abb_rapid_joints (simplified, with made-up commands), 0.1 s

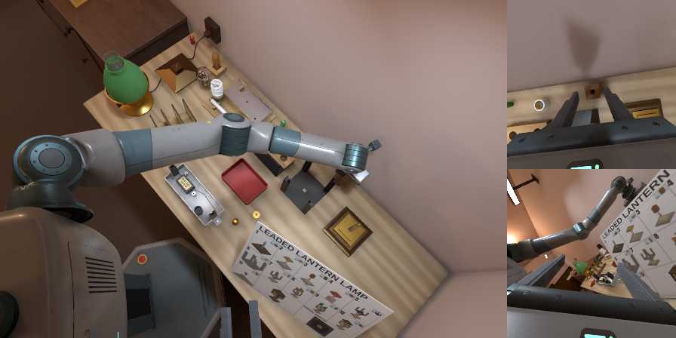R joints -15 17 3 121 -73 76 -15, 365 -84 1033, 13 99 4, 51 -3 -86, 128. L joints 57 19 -53 56 -144 80 57, 812 262 889, 27 15 -95, 49 -87 0, 62. Torso joints 852. Base. Camera 382 -32 1927, 10 33 -94, 98 -22 3
T_ROB_R: MoveAbsJ [-14.9,16.9,3.1,120.9,-73.5,75.9,-15.4], v10, fine, tool0;
T_ROB_R: g_MoveTo 128.0;
T_ROB_L: MoveAbsJ [56.7,18.6,-53.0,55.6,-144.3,80.2,56.8], v10, fine, tool0;
T_ROB_L: g_MoveTo 62.3;
Set_torso [852.0];
Set_base [0.0,0.0,0.0];

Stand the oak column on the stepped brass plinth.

T_ROB_L: MoveAbsJ [56.3,16.1,-53.6,48.2,-145.0,74.7,55.3], v300, fine, tool0;
